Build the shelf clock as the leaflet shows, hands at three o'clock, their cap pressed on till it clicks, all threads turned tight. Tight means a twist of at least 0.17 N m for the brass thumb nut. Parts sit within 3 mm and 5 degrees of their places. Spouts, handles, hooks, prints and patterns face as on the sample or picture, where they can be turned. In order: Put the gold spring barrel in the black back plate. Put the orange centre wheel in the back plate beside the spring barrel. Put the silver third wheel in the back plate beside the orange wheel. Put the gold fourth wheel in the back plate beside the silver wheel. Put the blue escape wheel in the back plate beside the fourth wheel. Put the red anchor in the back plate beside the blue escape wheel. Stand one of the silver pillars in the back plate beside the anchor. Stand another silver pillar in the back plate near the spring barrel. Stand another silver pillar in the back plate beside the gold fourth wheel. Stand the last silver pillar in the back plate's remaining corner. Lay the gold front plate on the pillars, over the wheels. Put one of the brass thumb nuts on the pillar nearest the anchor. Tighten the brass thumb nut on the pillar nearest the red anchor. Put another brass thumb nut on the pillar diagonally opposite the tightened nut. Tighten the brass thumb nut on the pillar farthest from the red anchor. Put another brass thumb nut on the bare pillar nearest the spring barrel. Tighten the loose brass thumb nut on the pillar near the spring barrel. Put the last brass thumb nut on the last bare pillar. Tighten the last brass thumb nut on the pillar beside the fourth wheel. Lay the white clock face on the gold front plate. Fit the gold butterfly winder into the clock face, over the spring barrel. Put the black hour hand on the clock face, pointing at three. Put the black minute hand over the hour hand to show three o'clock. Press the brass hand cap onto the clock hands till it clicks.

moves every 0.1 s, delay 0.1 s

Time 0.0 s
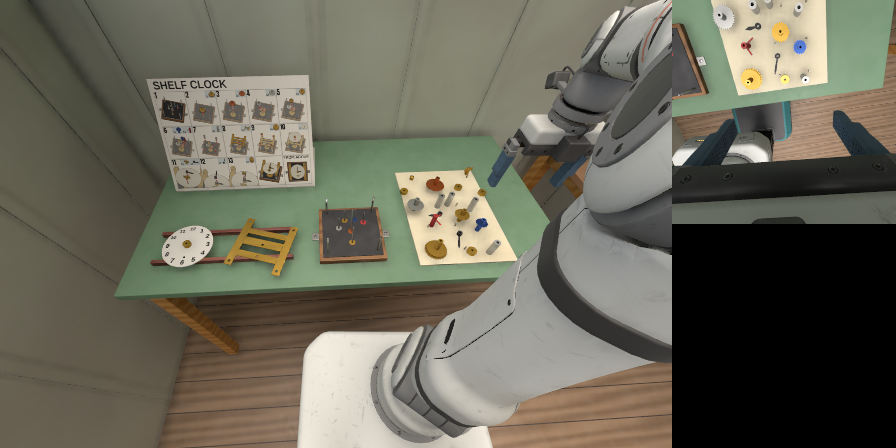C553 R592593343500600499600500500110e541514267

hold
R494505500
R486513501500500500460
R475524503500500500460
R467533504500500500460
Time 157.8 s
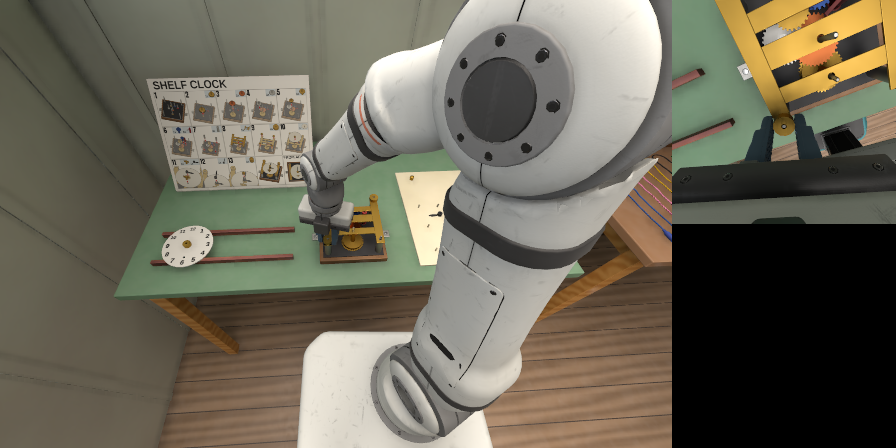C553 R497639341501600500594499465023e529516282

R500499499500557501500
R500499499500557501500
R500499499501557501500
R500499499501557501500
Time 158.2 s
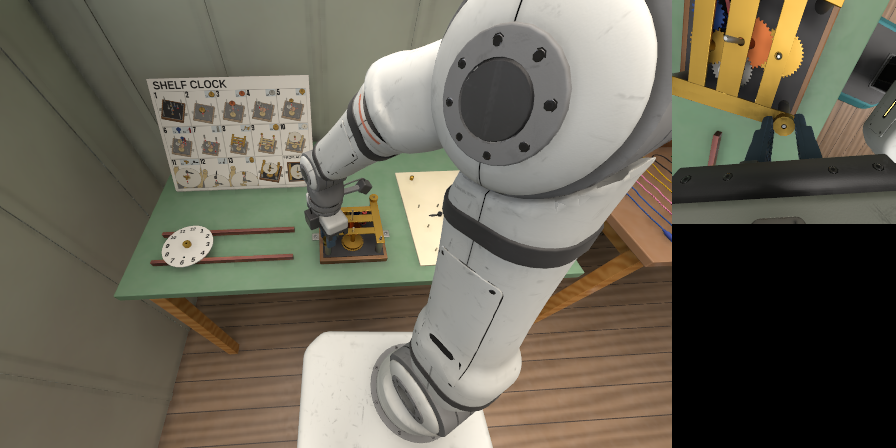C553 R497640341501600500537499407023e529516282

R500499499501557501500
R500499500500557501500
R500499500500557501500
R500499500500545500500
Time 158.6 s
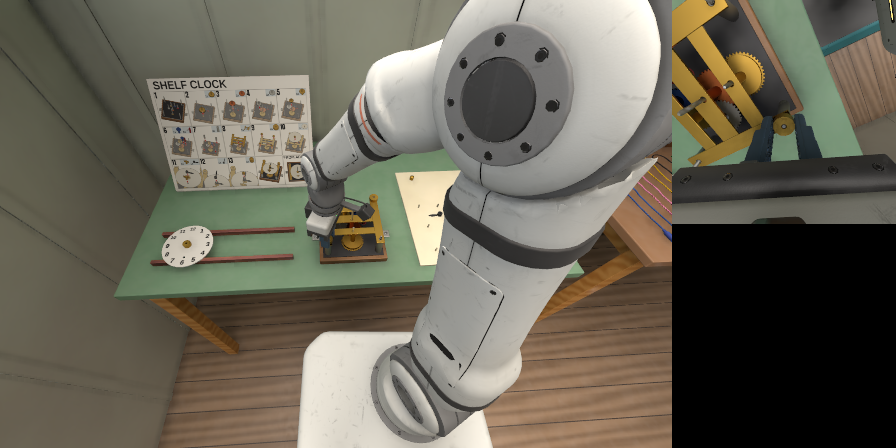C553 R497640341501600500456500410023e529516282

R500499500500523500500
hold
hold
R500499500500500500510
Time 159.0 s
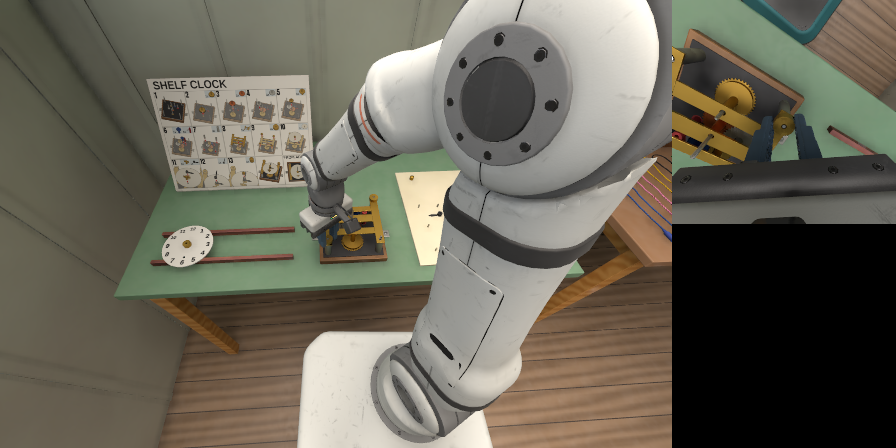C553 R497640341501600500424500435023e529516283

R500499500500500500507
hold
hold
R500500500500496500500
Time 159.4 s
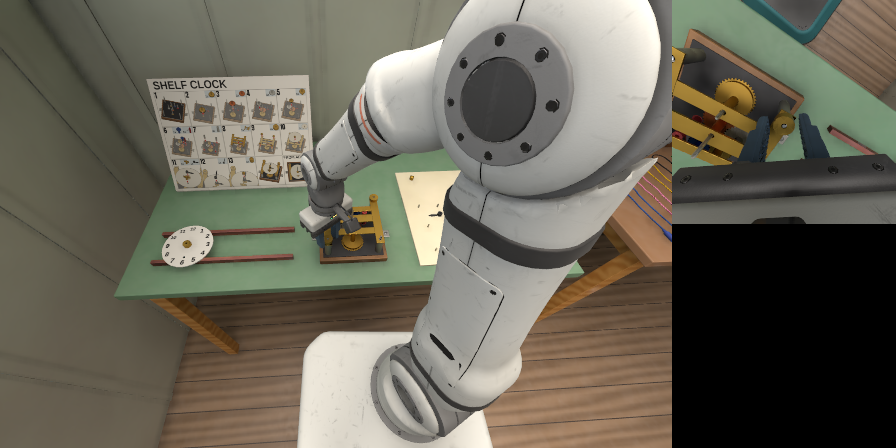C553 R497639341501600500424500435033e529516282

R500500500500479500500
R500500499500460500500
R500500499500450500500
R500500500500449500500
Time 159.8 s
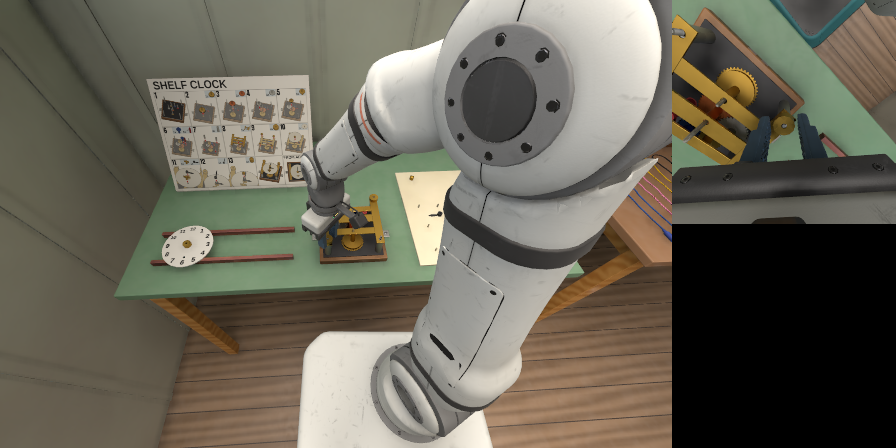C553 R497639341501600500446500416030e529516282

R500500500500449500500
R500500500500448499500
R500500500500448499500
R500500500500449500500
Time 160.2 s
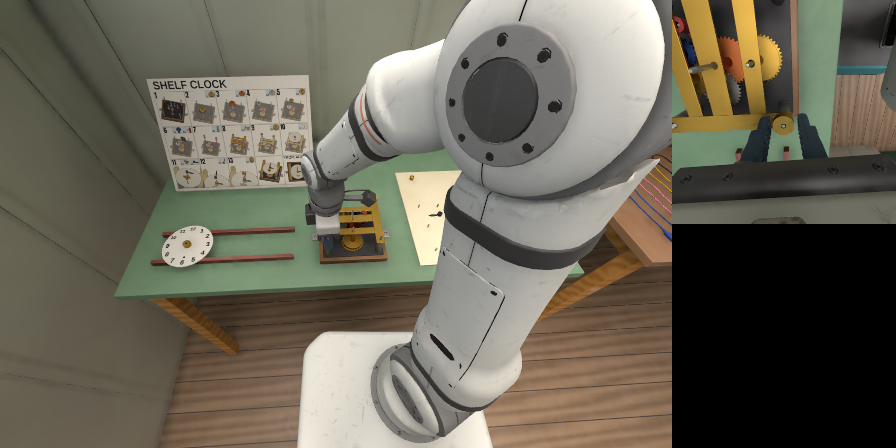C553 R497639341501600500519500402030e529516282

R500499500500449500500
R501499500500449500500
R500500500500448499500
R500500500500448499500
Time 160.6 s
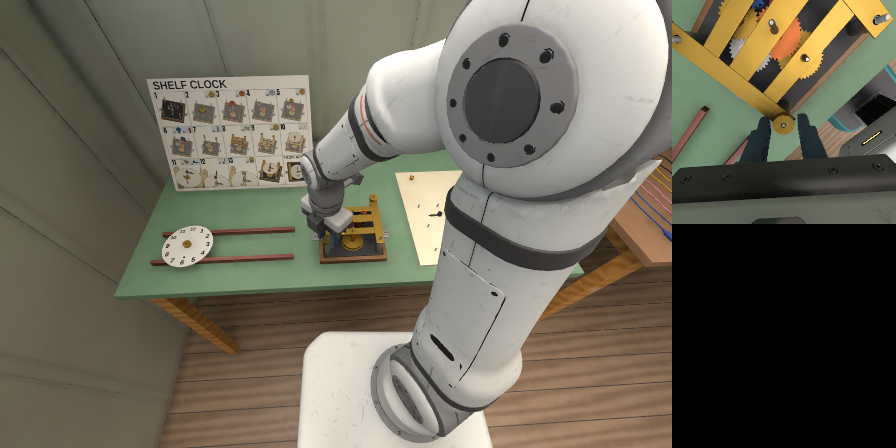C553 R497639341500600500581500441030e529516282

R500500500500449500500
R500500500500449500500
R500500500500449499500
R500500500500452499500
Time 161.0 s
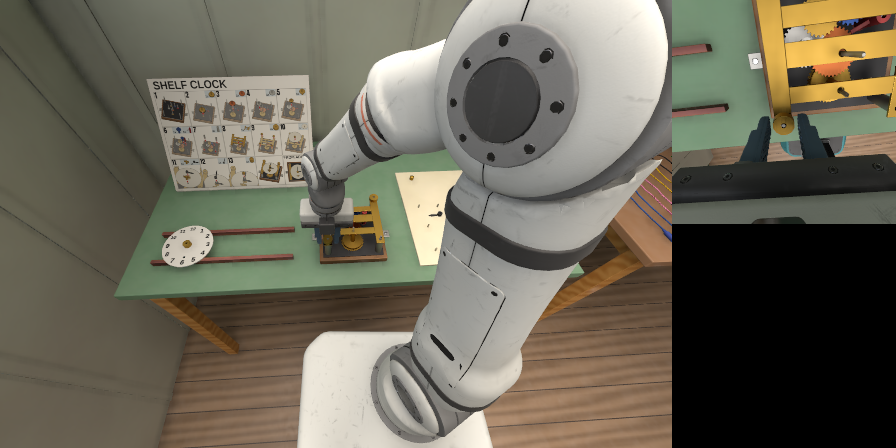C553 R497639341500600500599500513030e529516282

R500500500500469500500
R500500500500488500500
hold
R500499500500500500492
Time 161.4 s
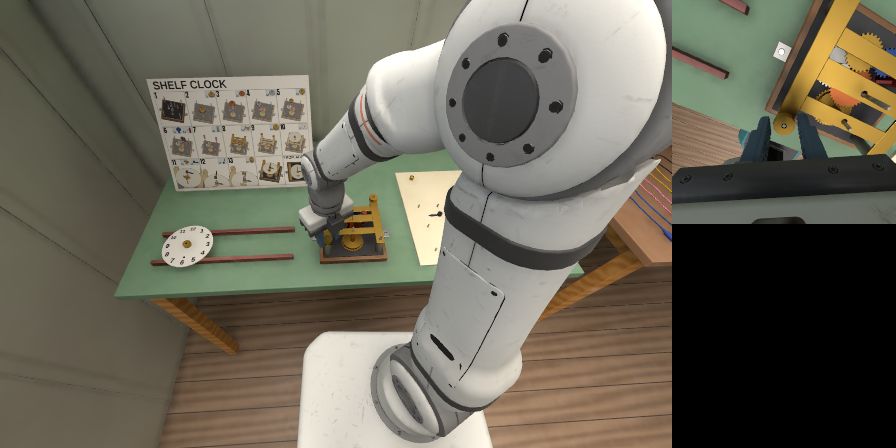C553 R497639341500600500583499556030e529516282

hold
hold
R500500500500501500492
hold
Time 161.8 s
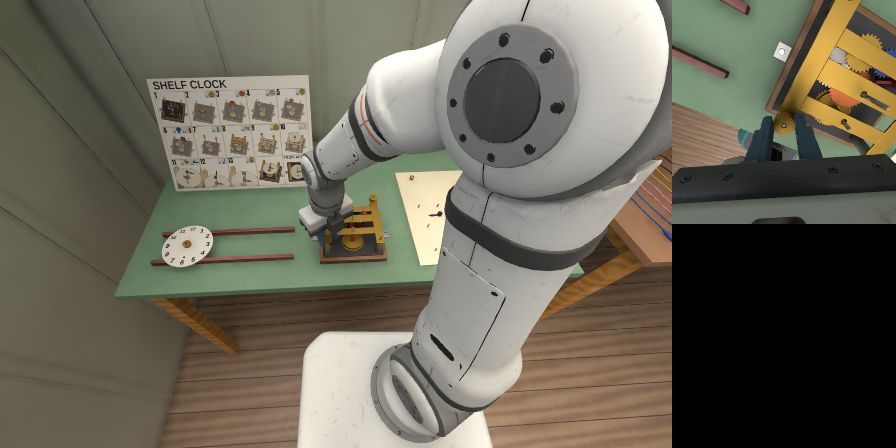C553 R497639341500600500583499556024e529516282

hold
R500500500500503500500
R500500500500521500500
R500500500500541500500
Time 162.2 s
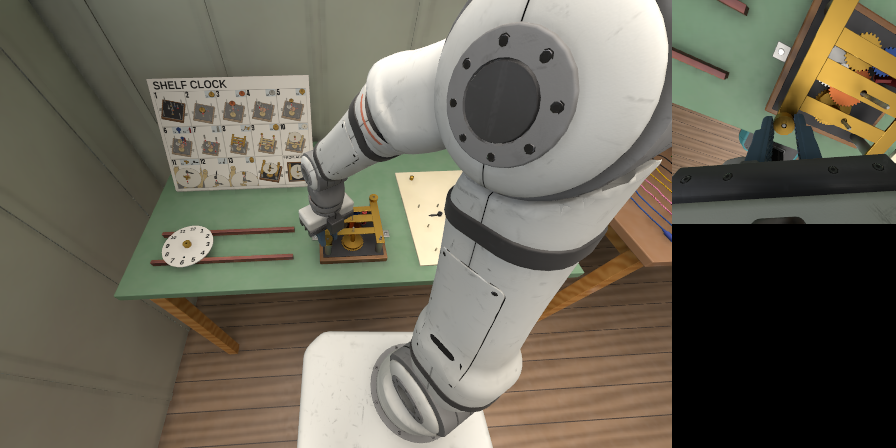C553 R497639341501600500584499554023e529516282

R500500500500551500500
R500500500500552501500
R500500500500553501500
R500500500500553501500
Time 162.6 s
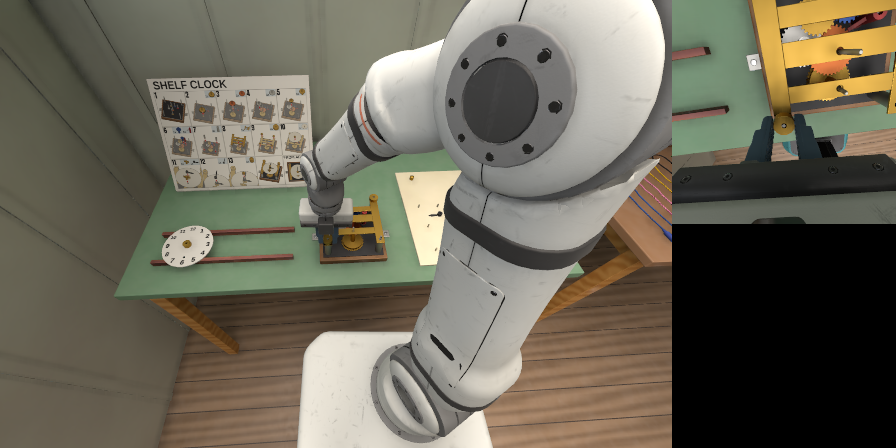C553 R497639341501600500600499490023e529516282

R500500500500553501500
R500500500500553501500
R500500500500553501500
R500500500501552501500
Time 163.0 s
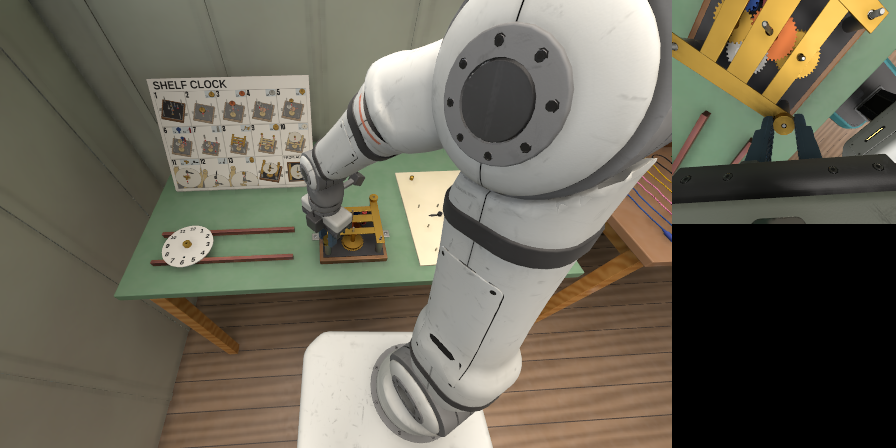C553 R497639341501600500564499423023e529516282

R500500500501553501500
R500500499500550501500
R500500499500532500500
R500500500500513500500
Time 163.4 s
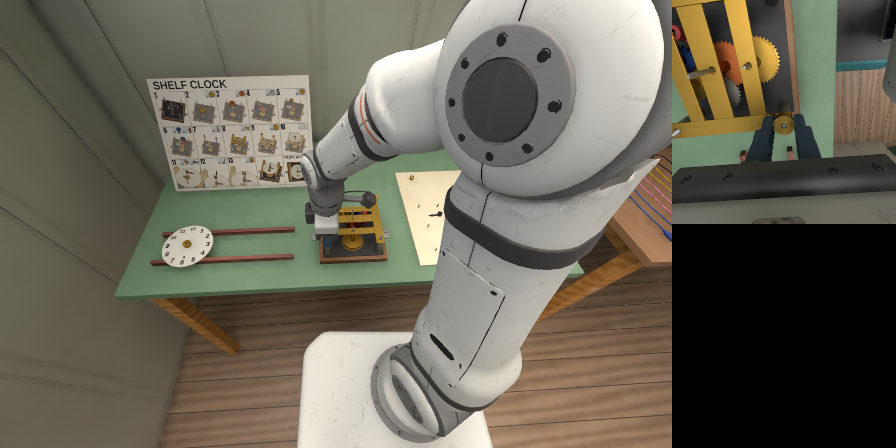C553 R497639341500600500495500400022e529516282

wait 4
R500501499
hold
hold
R500501499500514500500
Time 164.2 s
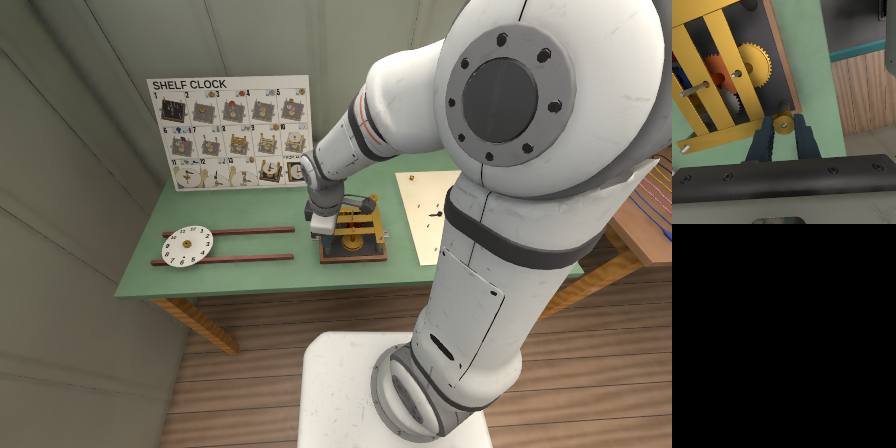C553 R497639341500600500484500401022e529516282

R500501499500525500500
R501501499500521500500
hold
hold
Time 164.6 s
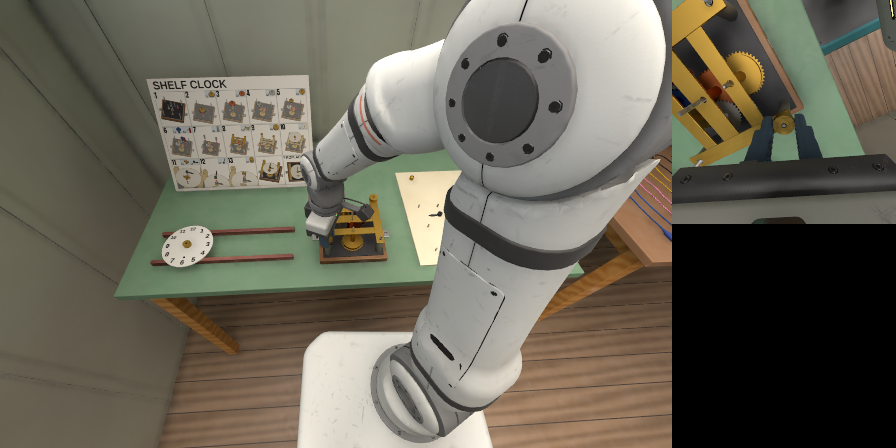C553 R497639341501600501463501407023e529516282

hold
R500501499499501500510
R500501499499501500508
hold
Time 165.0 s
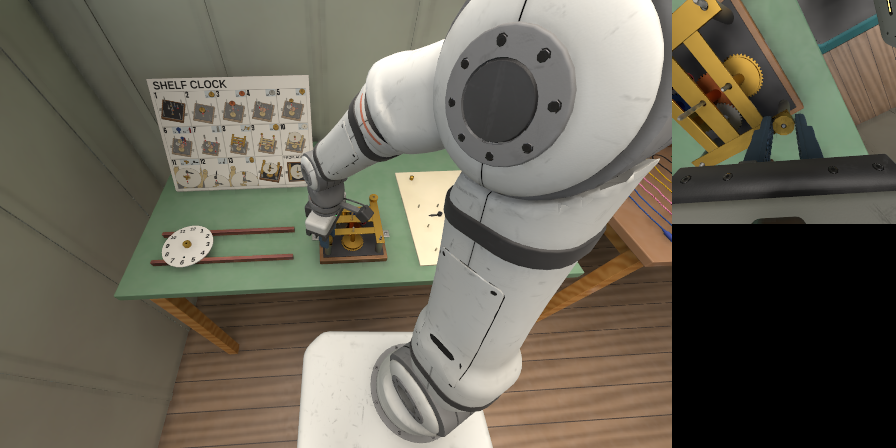C553 R497640341500600500461500408029e529516282

hold
hold
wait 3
R501489500
R502477501500499500500
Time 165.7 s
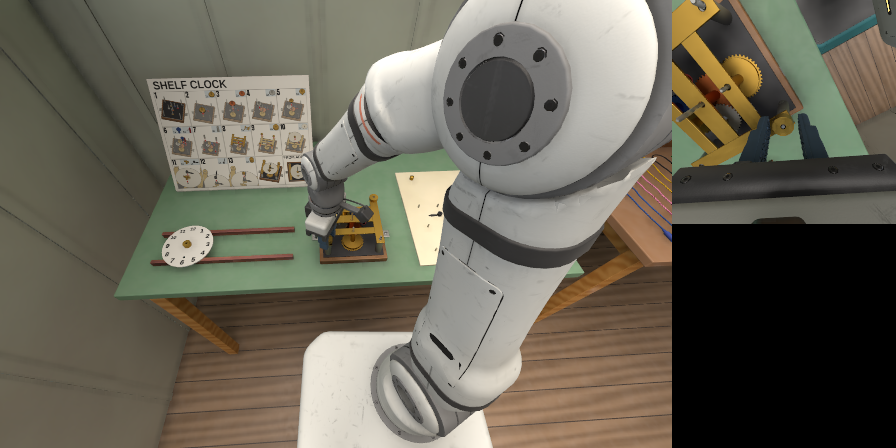C553 R497639341501600500460500408031e529516283

R509468505501496500500
R518467511500493500500
R531480519500488500500
R540495525500484500507
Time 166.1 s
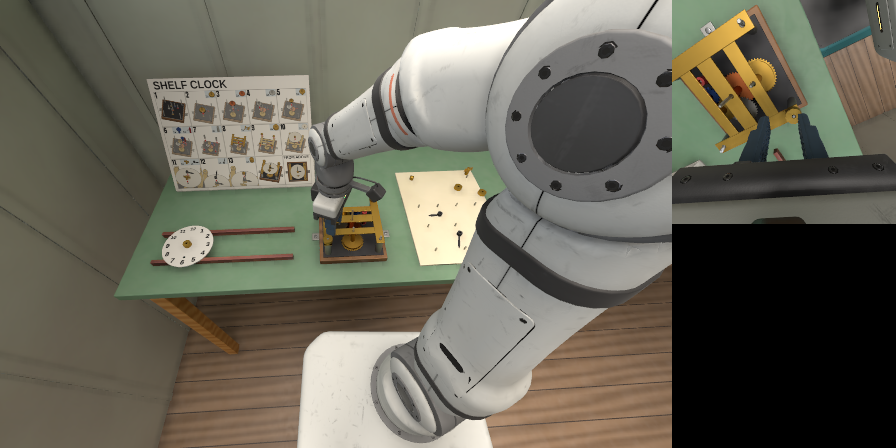C553 R502627344500600500467500405031e534514275

R545506527500482499500
R546509528500481499500
R546510528500481499500
R546511528500481499500
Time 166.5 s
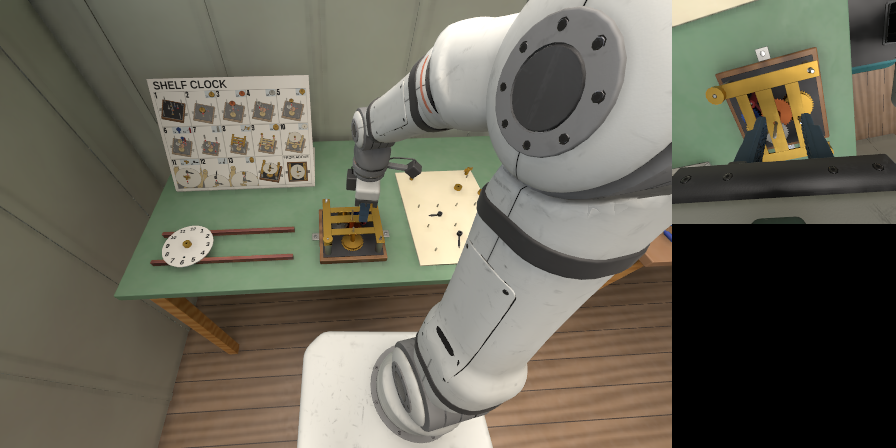C553 R521629355500600500493500400038e536515280

R546511527500481499500
R546511528500481499500
R546511528501481499500
R546511528501482500500
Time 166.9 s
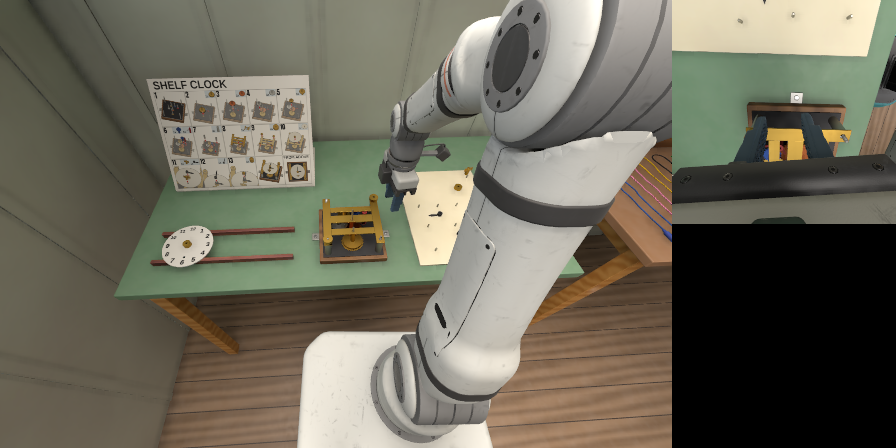C553 R540633367500600499521499402038e539517292

R546510527500482500500
R546510528500481499500
R546511528500481499500
R546511528500482499500
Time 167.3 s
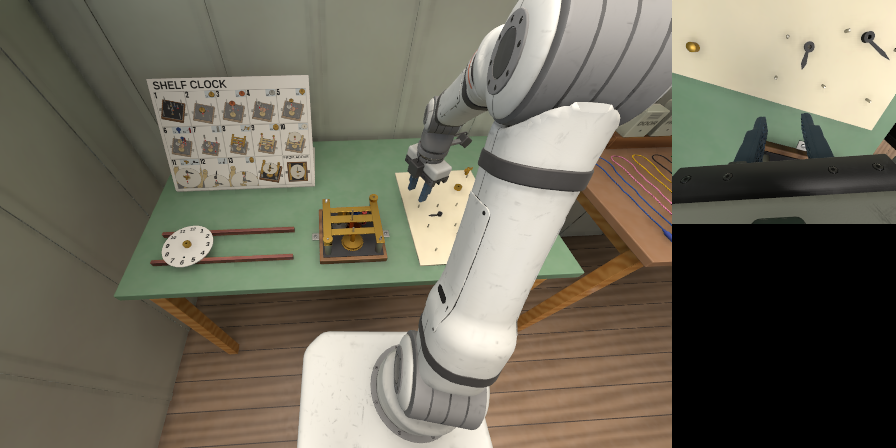C553 R560637379500600499547499412038e546522304

R546510527500482499500
R545510527501481499500
R545510527501481500500
R545510527500482500500
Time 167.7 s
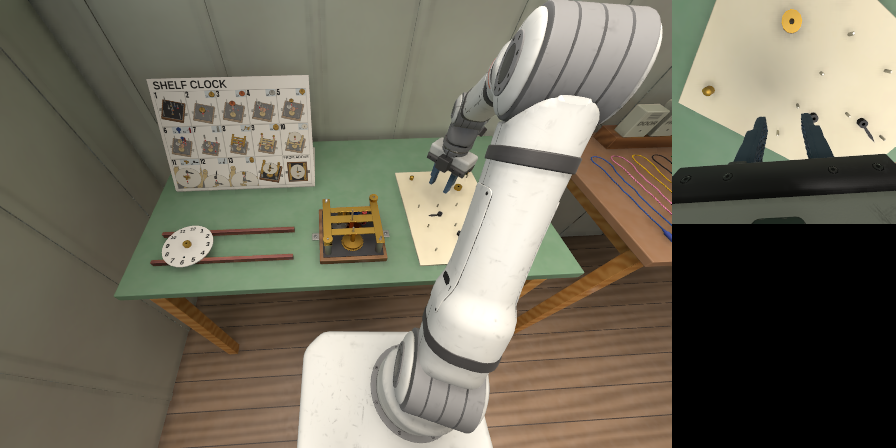C553 R579642390500600499569500427038e555529316

R544511527500482500500
R541512525500483499500
R530515517500488499500
R516516509501494499500
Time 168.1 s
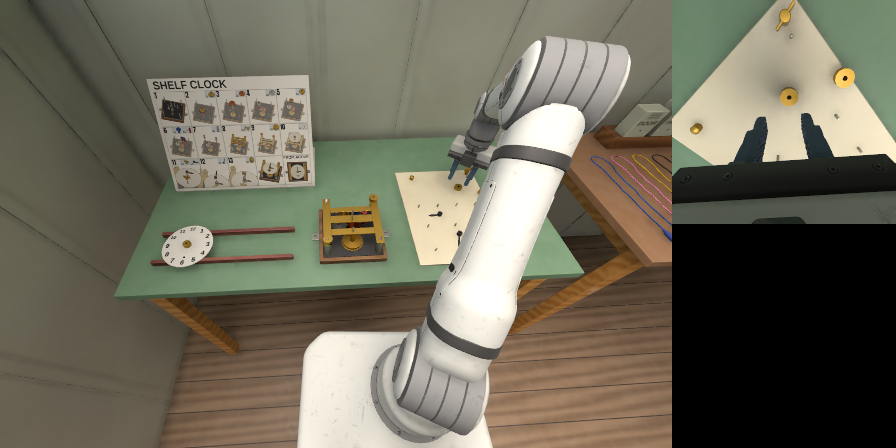C553 R597647401500600499585499447038e565539327

R506510504501498500500
R501503501500499500500
hold
hold
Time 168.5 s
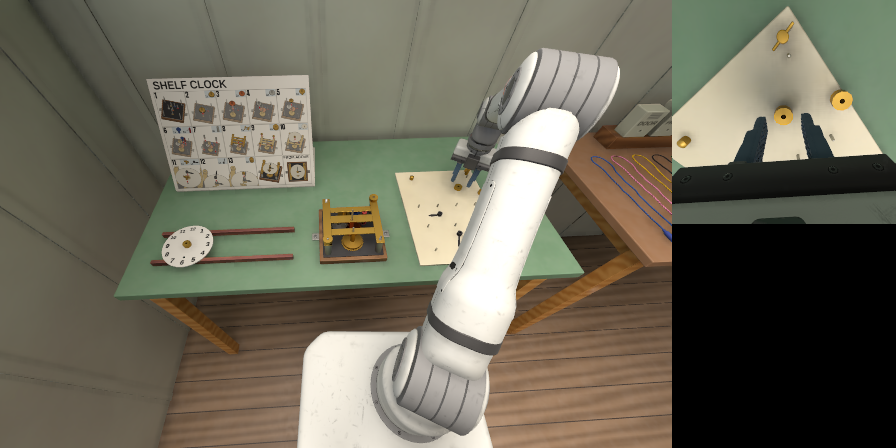C553 R600650403500600499587500450038e568544330

hold
R500506500
R500513500501501500500
R500516500
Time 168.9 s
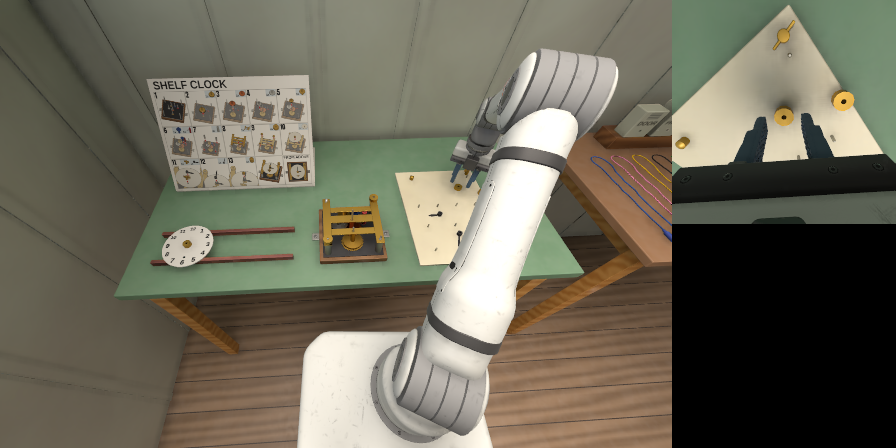C553 R600652403500600499587500450038e568544330

R500514500
R500508500
hold
hold
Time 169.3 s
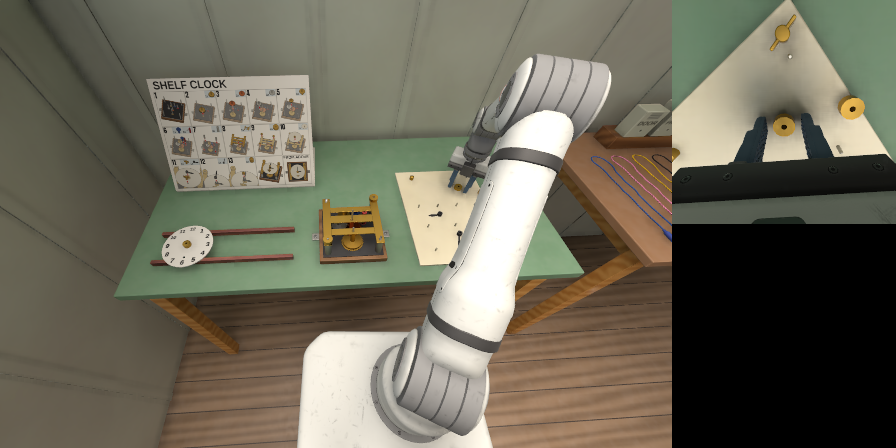C553 R600657403500600500586500449038e569546332

R500499500500500500462
hold
hold
hold
hold
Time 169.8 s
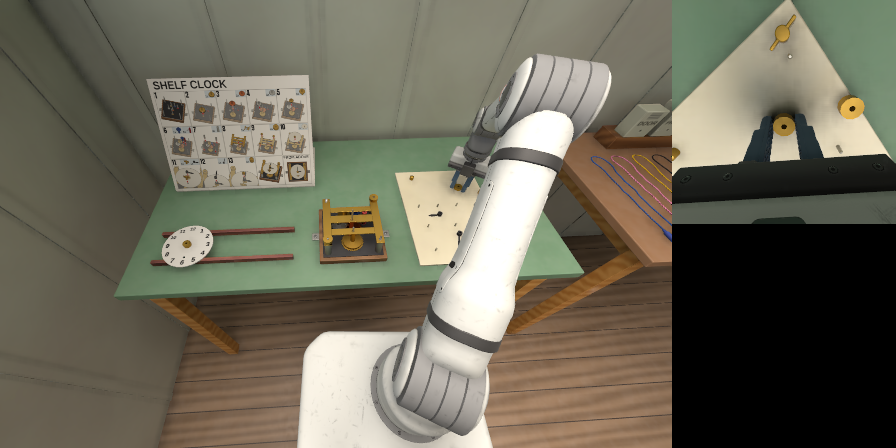C553 R600657403500600500586500449023e568546332

hold
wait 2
R500488499500499500500
R497477497500498500500
R487471488500493500500
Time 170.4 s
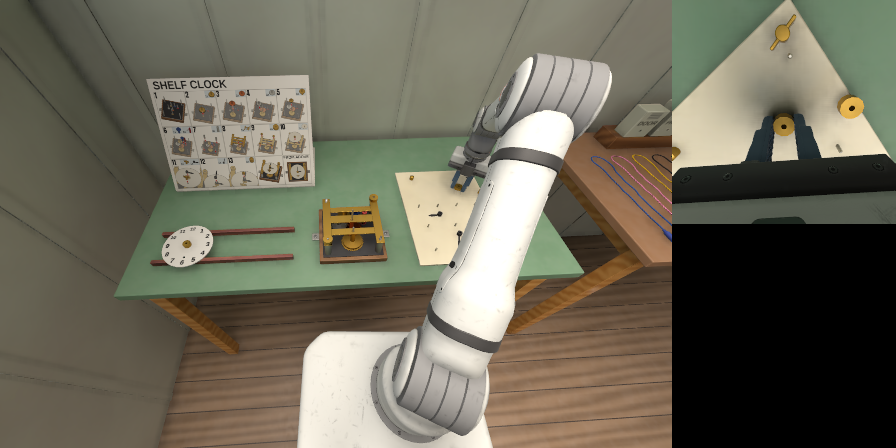C553 R599655402500600499587500450022e568545331

R475474479500488500500
R467480472500484500500
R464487469499482500500
R463491468499481500500
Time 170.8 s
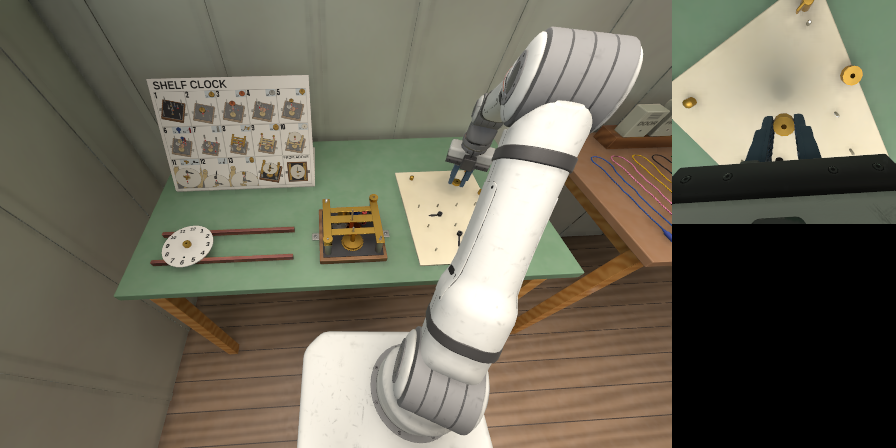C553 R591645395500600500593500464022e562535322

R462492468500480500500
R462491467500480500500
R462491468499481500500
R463491468499481500500
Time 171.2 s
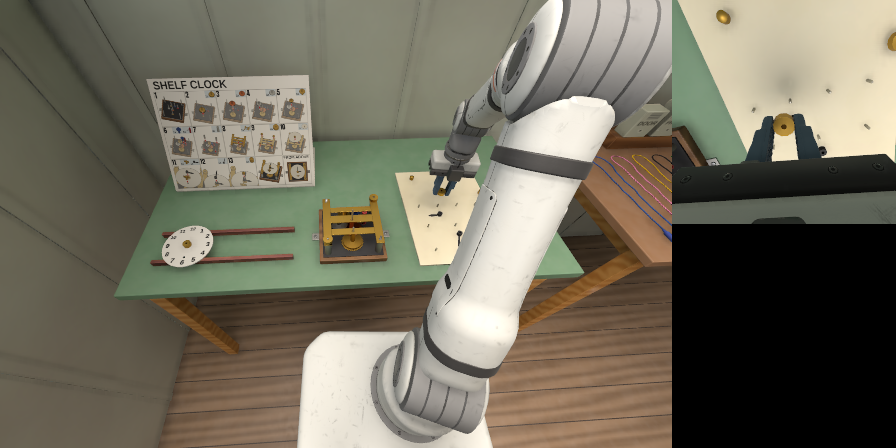C553 R575641381501600500600499492022e553526310

R463491468500481501500
R463491468500481501500
R462491468499481500500
R462491468499480500500
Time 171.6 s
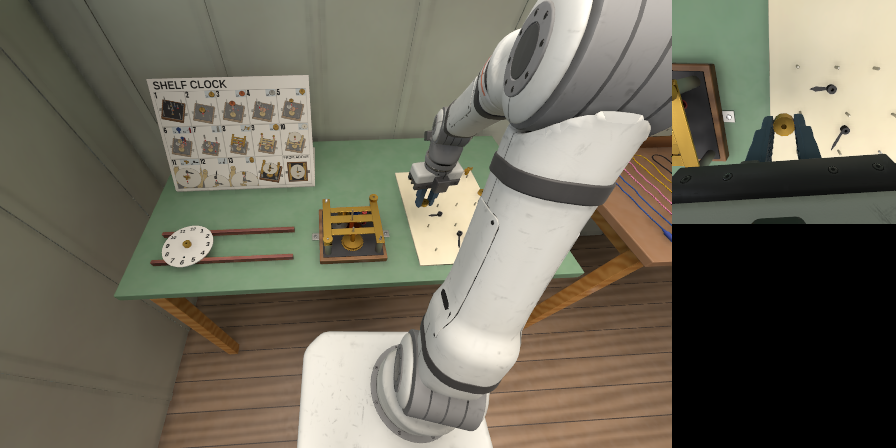C553 R559637368500600500598500520022e545519297

R462491467499480501500
R463491468500481501500
R463491469500481500500
R465492471499482500500
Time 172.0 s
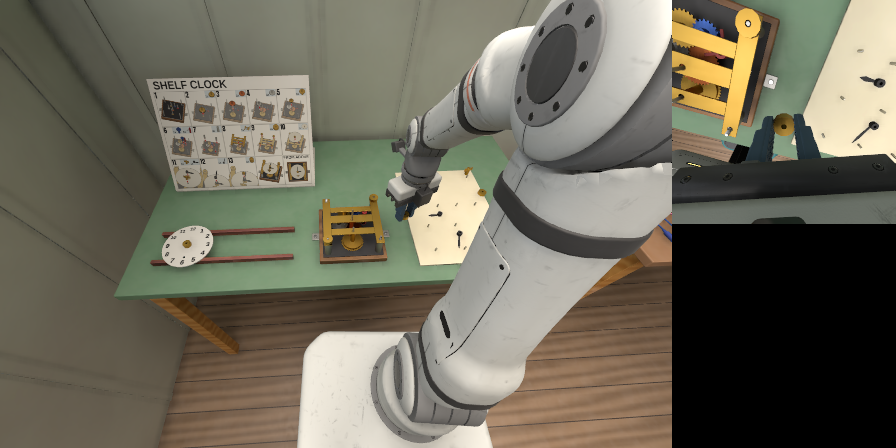C553 R543634354501600500588500548022e540515282

R470494474499485501500
R480503483499490501500
R490510492500492501500
R496510498500477500500
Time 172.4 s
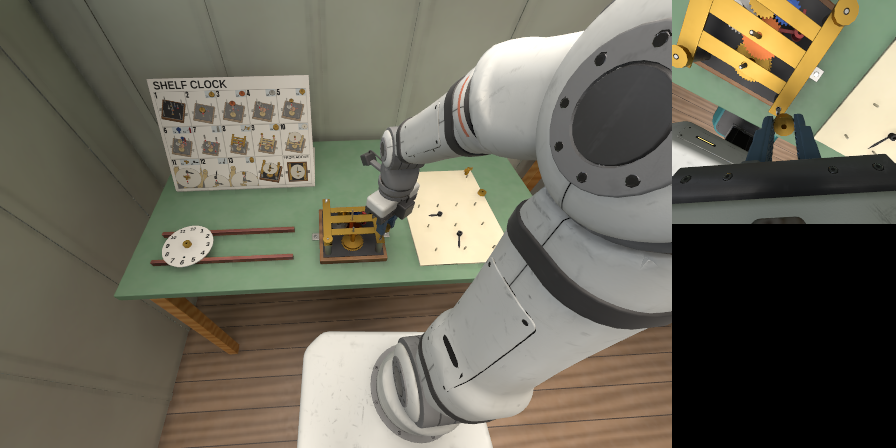C553 R530632344501600499575500566022e538514272

R499503500500460500500
R500500499500451500500
R501500500500449500500
R500500500500448500500
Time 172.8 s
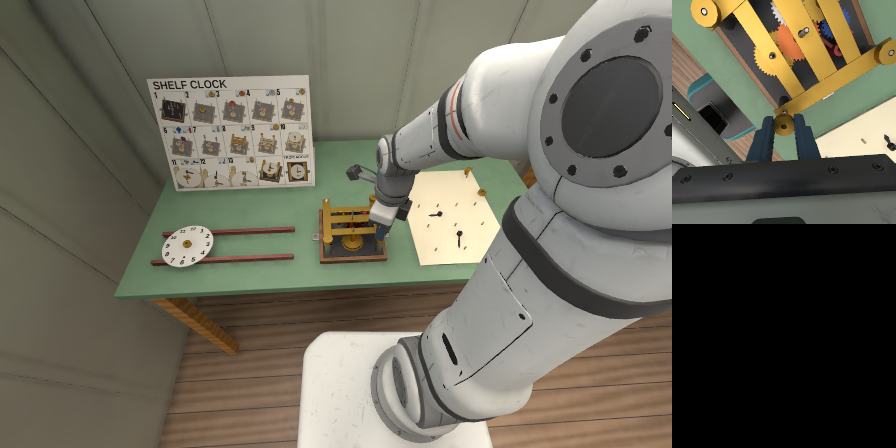C553 R529634343500600499535501594022e538514274

R500499500500448500500
R500499500500449500500
R500499500500449500500
R500500500500449500500
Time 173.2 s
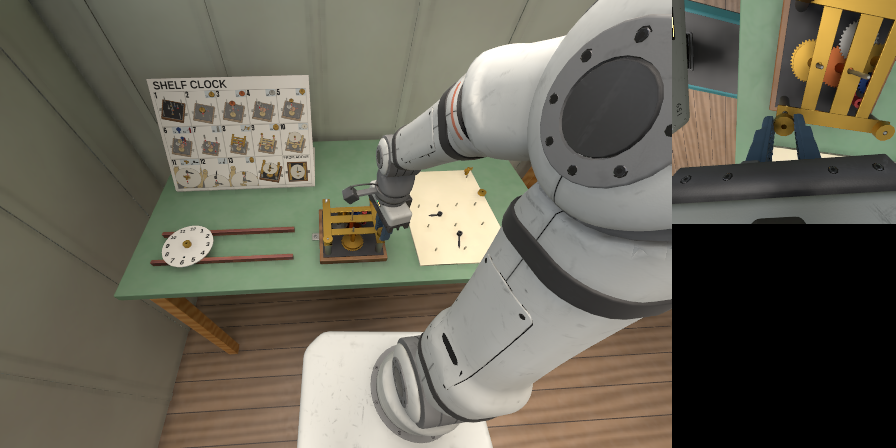C553 R529634343500600499461501592022e538514273

R500500500500448500500
R500500500500448500500
R500500500500452500500
R500500500500470500500
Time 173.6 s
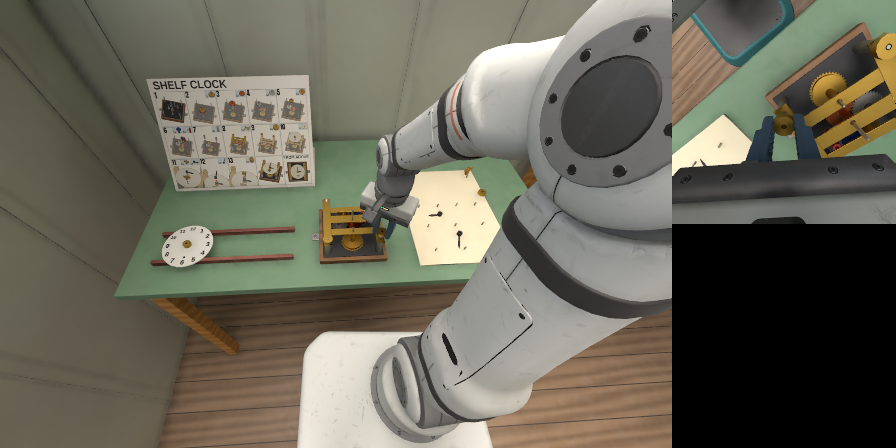C553 R529634343500600499408501540022e538514274

R500500500500489500500
R500499500500498500500
hold
R500500500
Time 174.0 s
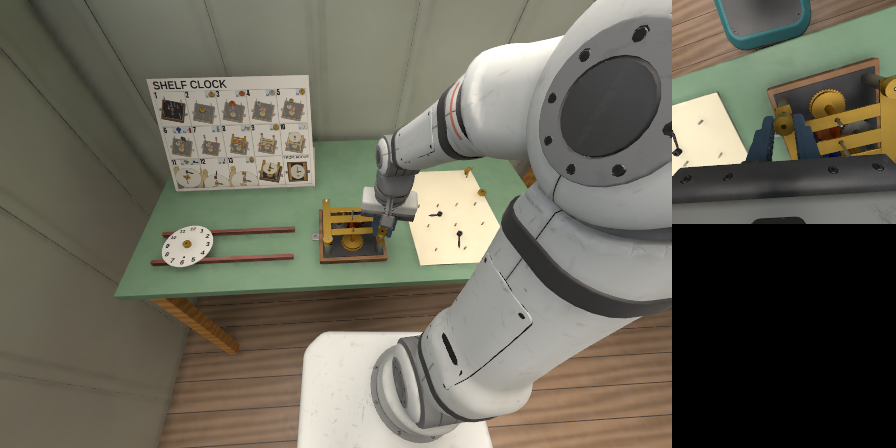C553 R529634343501600499401501514022e538514274

R500503500
R500506500
R500507500
R500508500
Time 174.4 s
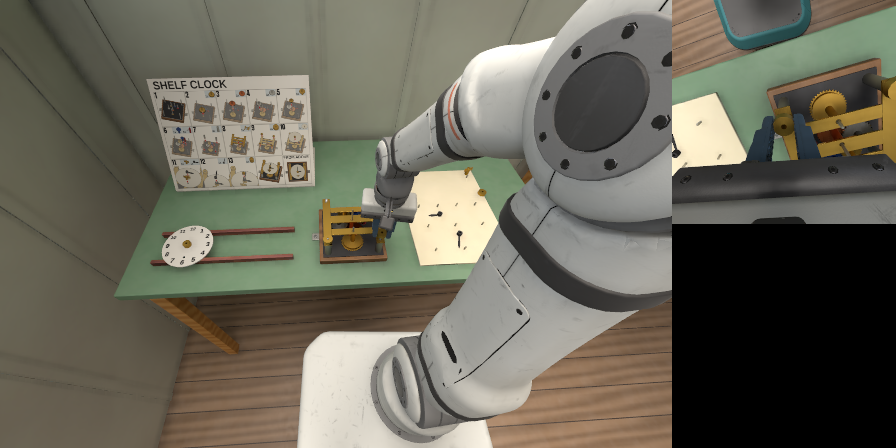C553 R529636343501600499401501514022e538514275

R500508500
R500508500
R500505500
hold
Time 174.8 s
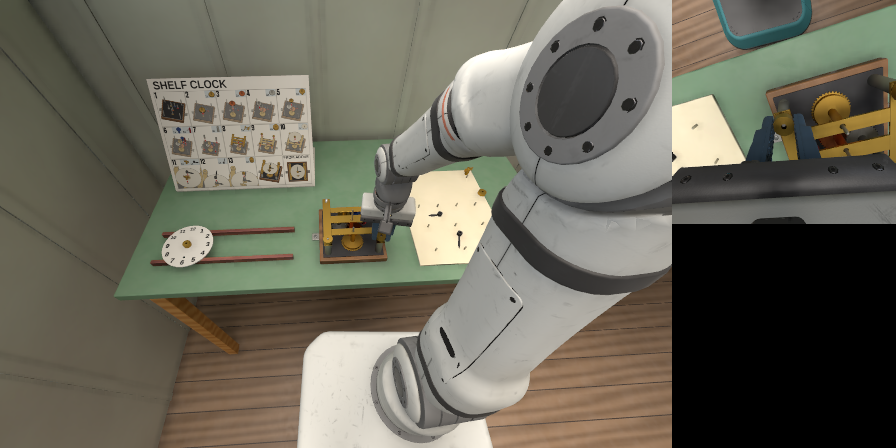C553 R529639343501600499401501514022e537514277

hold
R500501500500523500500
R500501500500546500500
R500501500500556500500
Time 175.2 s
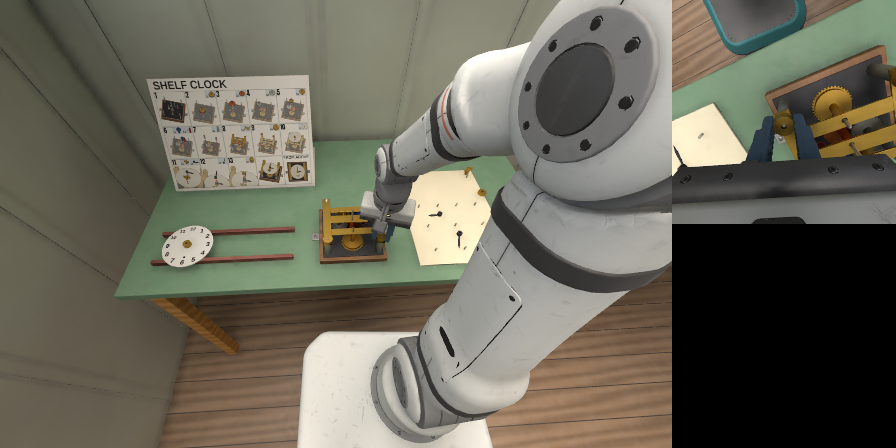C553 R529639343501600499406501535022e537514278

R500501500501557500500
R500501500501557500500
R500501500500557500500
R500501500500557500500
